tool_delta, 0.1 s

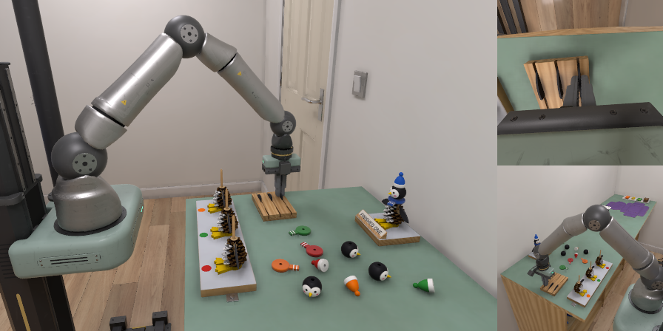R 102 452 963, 0 100 0, 98 0 22, 4. Base. Camera 485, 0 35 94, 100 0 0

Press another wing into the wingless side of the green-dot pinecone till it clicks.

R500500500500500500497 B500500500
